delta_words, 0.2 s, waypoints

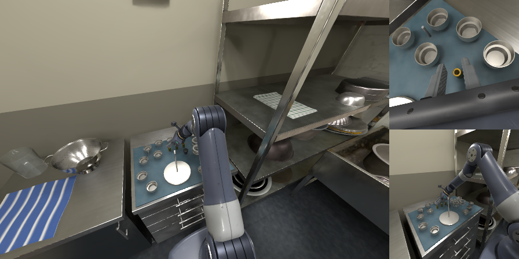R -168 598 617, -70 71 10, 14 0 99, 28. Base. Camera 671, 0 61 79, 100 0 0

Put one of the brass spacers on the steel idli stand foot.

R right 1 down 24 tipaway 0 close 3 B500500500
